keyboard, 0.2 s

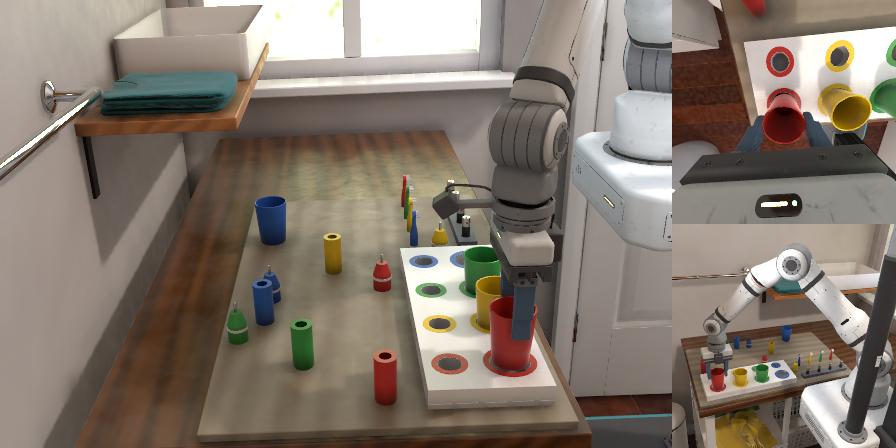R 195 465 780, -1 100 0, -1 0 100, 54. Base. Camera 570, -2 40 92, 100 4 0

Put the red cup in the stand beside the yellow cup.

> f12 x2
